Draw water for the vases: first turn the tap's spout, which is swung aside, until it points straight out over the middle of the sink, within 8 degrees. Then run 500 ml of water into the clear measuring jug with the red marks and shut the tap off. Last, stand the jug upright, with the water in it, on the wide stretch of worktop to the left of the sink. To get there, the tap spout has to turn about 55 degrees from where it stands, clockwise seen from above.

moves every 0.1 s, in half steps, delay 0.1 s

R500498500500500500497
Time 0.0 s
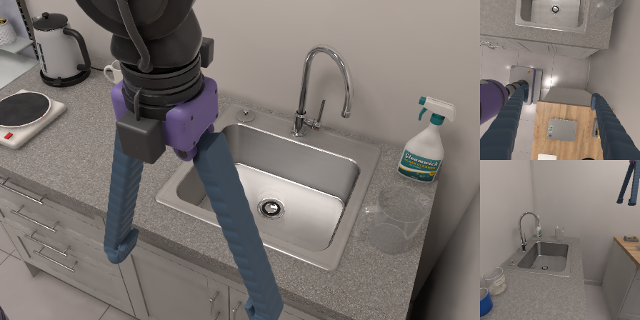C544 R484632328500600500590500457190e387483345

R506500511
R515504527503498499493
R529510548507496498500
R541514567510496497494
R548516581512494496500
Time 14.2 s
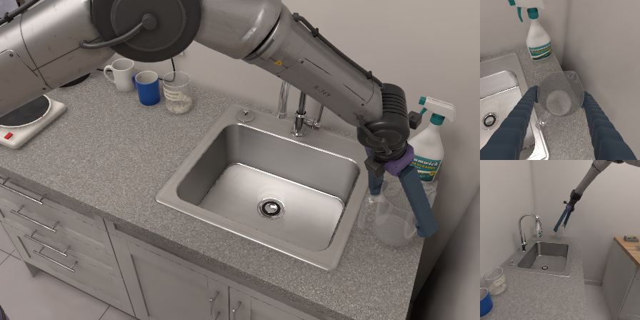C544 R600710425538588527557500418124e471558379

R462494522500490500500
R441496537500482500500
R424496548499476502500
R413498554499474502500
R407494558501472503500
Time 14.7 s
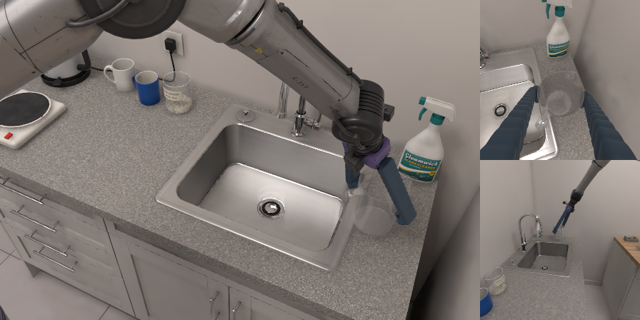C544 R584710436535588532570499428124e466549382

R403496561500470504500
R406496560500470504500
R405498562500470504500
R405496562501470503500
R406498560501470503500
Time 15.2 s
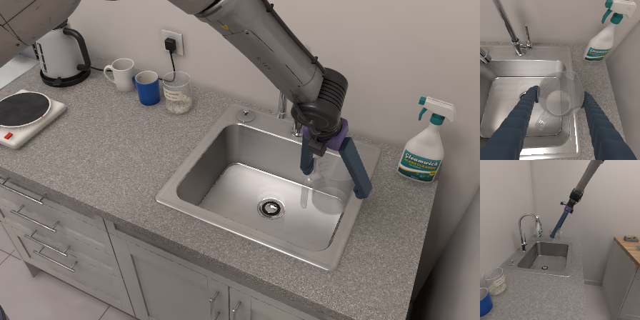C544 R559711453525588540586499449124e459541388

R408504561501472503500
R413518565501474503500
R420534568501476503500
R434554565501482503500
R451566560501486503500
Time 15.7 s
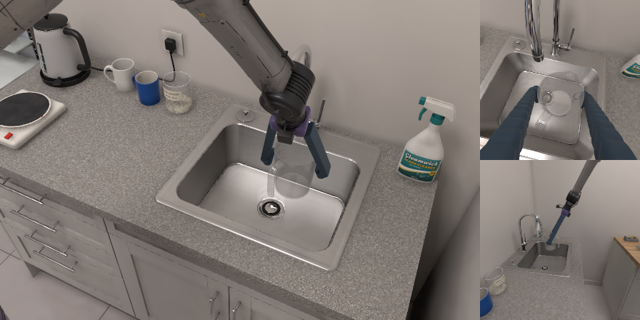C544 R537719471515589544595499470124e457543399

R465580557
R480590552
R484594547
R488594542
R492590531
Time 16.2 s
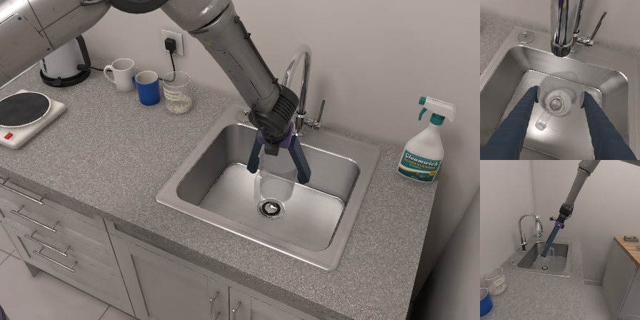C544 R530744486511589544596501473124e462562411

R498584516
R499566504
R501546498501500498500
R499532497
R499526497
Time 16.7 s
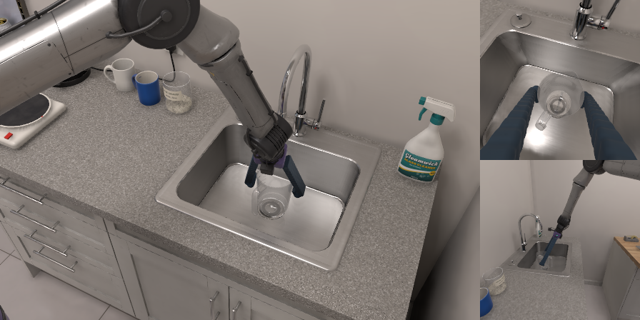C544 R530762489512589545596500473124e466577415

R501514498
hold
hold
R499508497500500500535
hold
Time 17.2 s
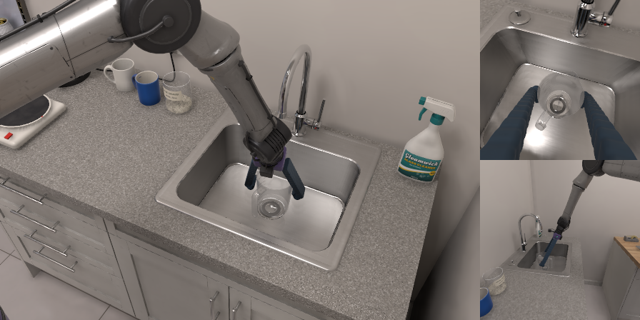C544 R530763489512588545596500473127e466578415

hold
R501496498
hold
hold
hold
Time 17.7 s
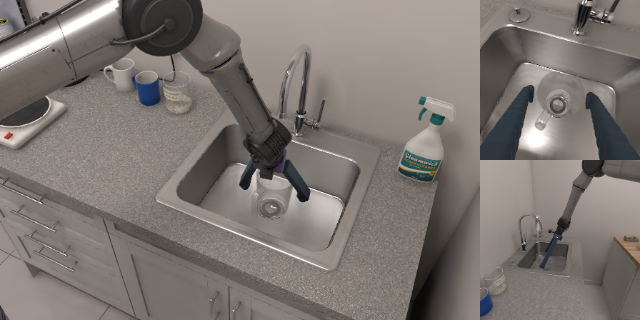C544 R530764489512588545596500473159e467579415

hold
hold
R497480490
R495460481
R491436469
R488420459
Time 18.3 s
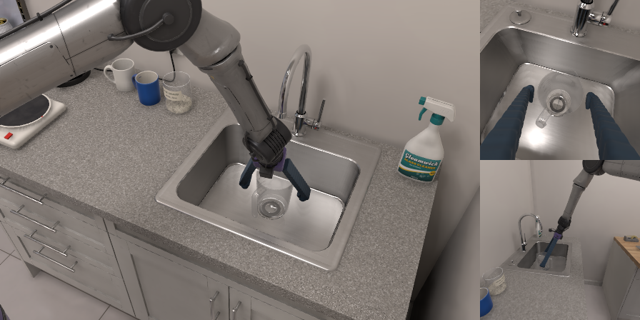C544 R529759486513588545596500473159e465571413

R495406457
R506400464499500502468
R529402481
R553408497499498502460
R570416508499498502472
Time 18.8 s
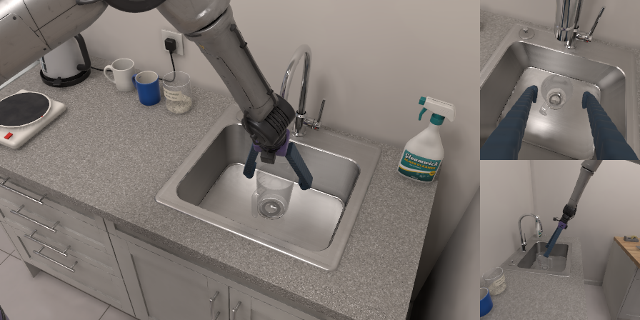C544 R533734478513588545596499473121e461553404

R573420515500500500460
R572420526500502500468
R567420537500502500471
R561426553
R551432569499502497493
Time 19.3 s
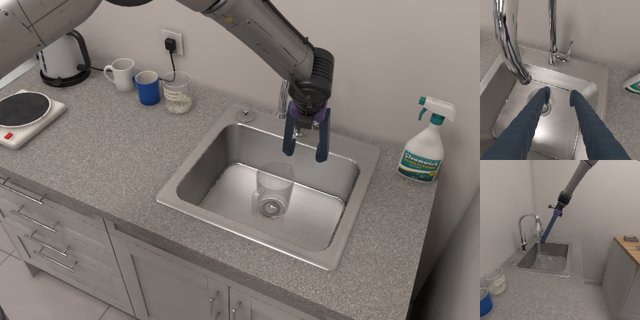C544 R552713485512589544596501473055e461554404

R534440584498502499500
R524448593498504499493
R520458593499504497500
R514468585499504497497
R514488574
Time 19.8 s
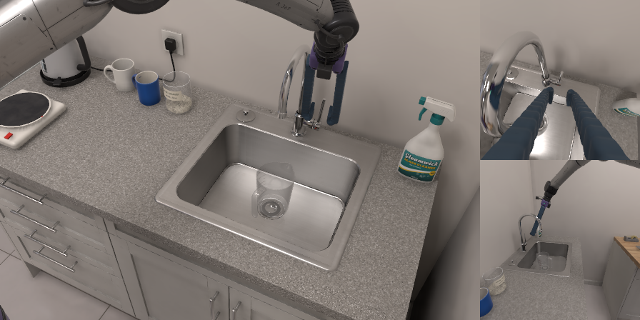C544 R560699508512591540596500471037e459564418

R514514563
R515536551503500499500
R514542542503500499496
R512538530
R507526520
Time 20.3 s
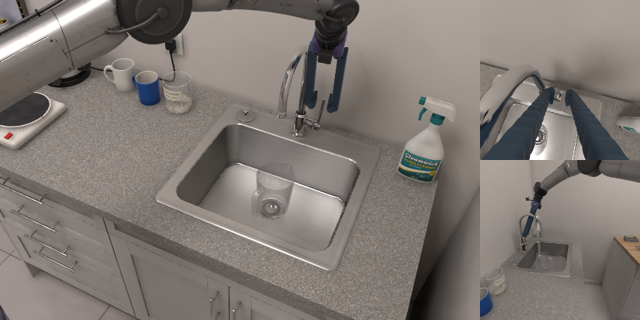C544 R563706523512591539595500470033e462584426

R505510510
R501500503
hold
R499496497501500498466
hold
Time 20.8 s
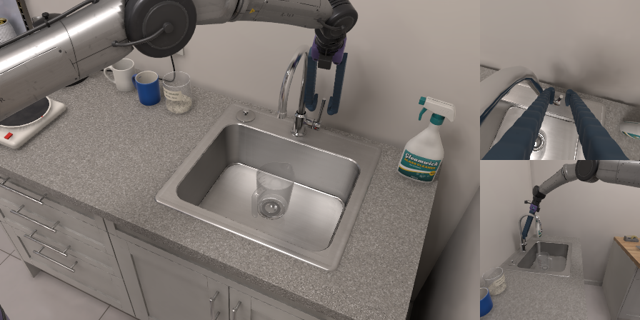C544 R564709525513591540595500470033e462586427

hold
hold
hold
hold
R491496484
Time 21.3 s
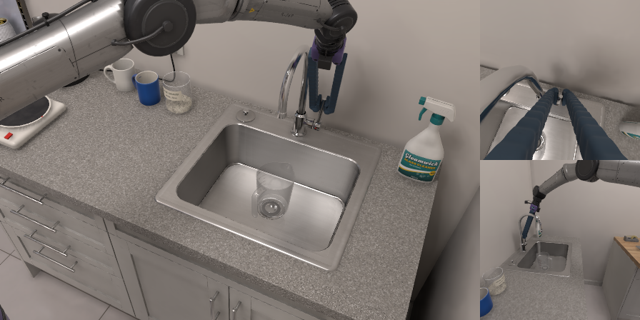C544 R565709525513591540595500470010e462586427

R486498469500500500500
R478506453
R477512448
R478516453
R483516461
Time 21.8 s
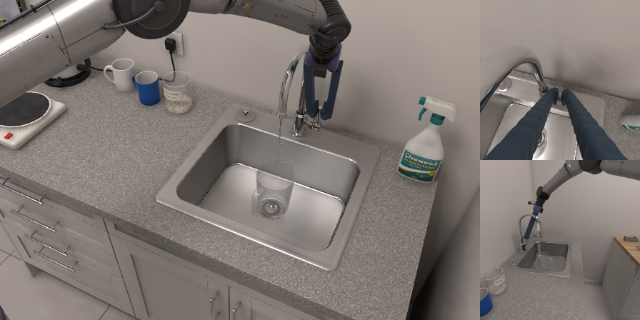C544 R561711517514590541595499470010e461573422

R489508474
R495500485
hold
hold
hold
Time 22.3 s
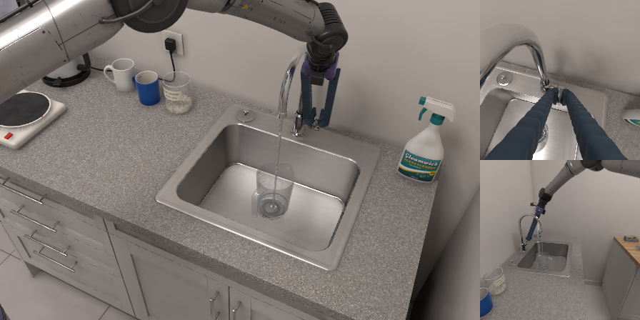C544 R560713514513591540595499470010e461572421

hold
hold
hold
hold
hold
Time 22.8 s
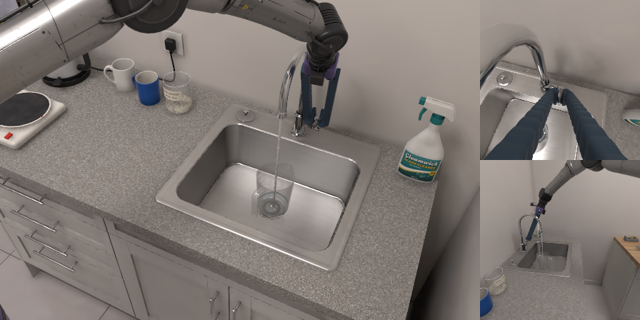C544 R560713514513591540595499470010e461572421

hold
hold
hold
hold
hold
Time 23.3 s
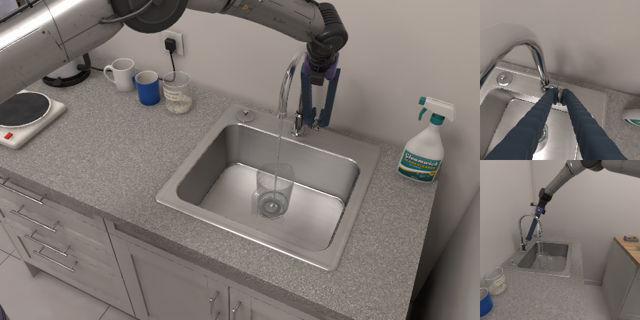C544 R560713514513591540595499470010e461572421

hold
hold
hold
hold
hold
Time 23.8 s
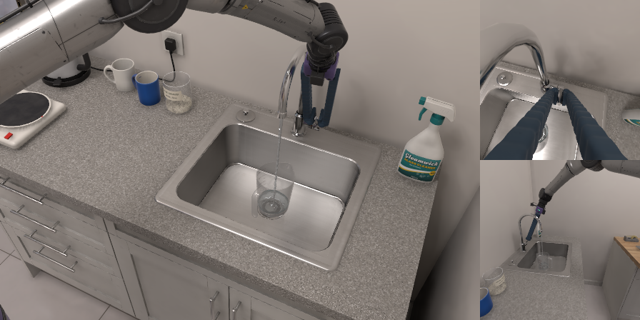C544 R560713514513590540595499470010e461572421

hold
hold
hold
hold
hold
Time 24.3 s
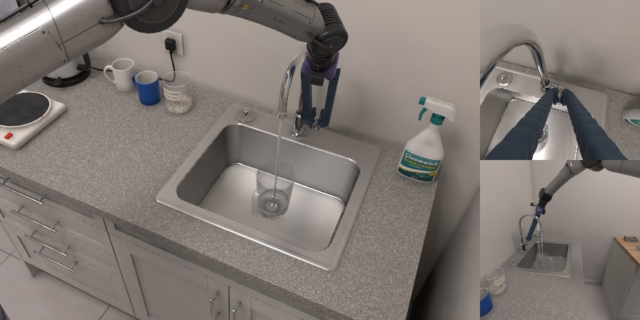C544 R560713514513590540595499470010e461572421

hold
hold
hold
hold
hold
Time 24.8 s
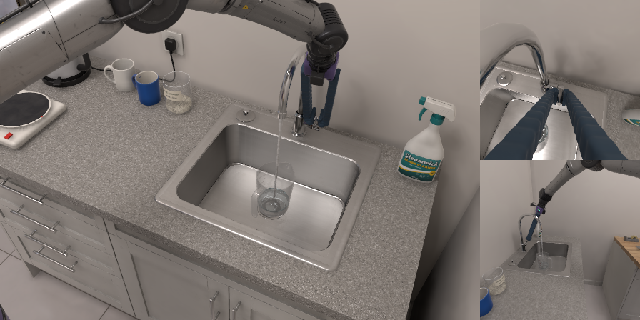C544 R560713514513590540595499470010e461572421

hold
hold
hold
hold
hold
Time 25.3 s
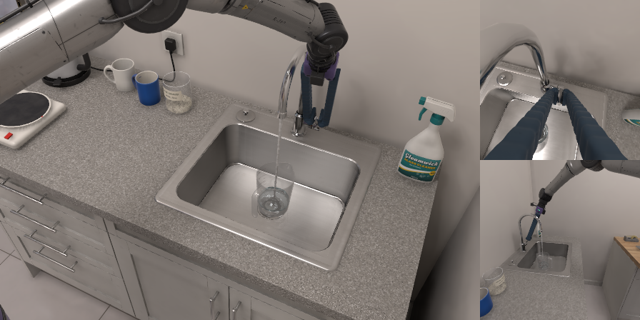C544 R560713514513590540595499470010e461572421

hold
hold
hold
hold
hold
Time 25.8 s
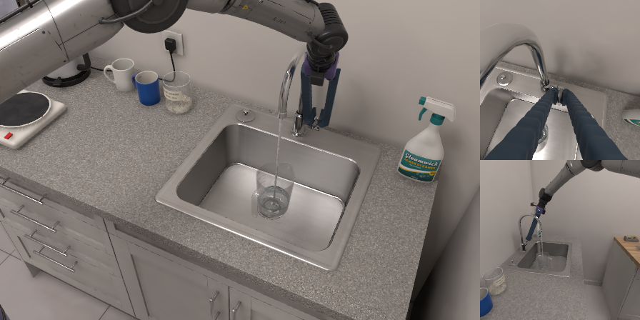C544 R560713514513590540595499470010e461572421

hold
hold
hold
hold
hold
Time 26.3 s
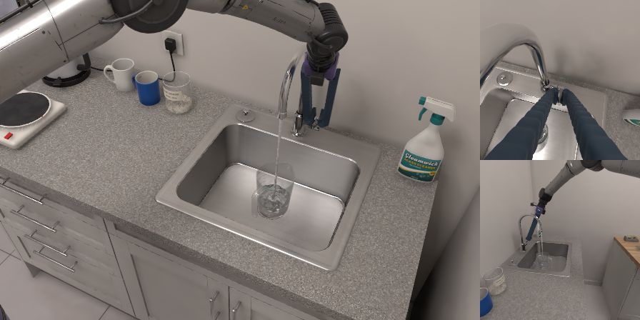C544 R560713514513590540595499470010e461572421

hold
hold
hold
hold
hold
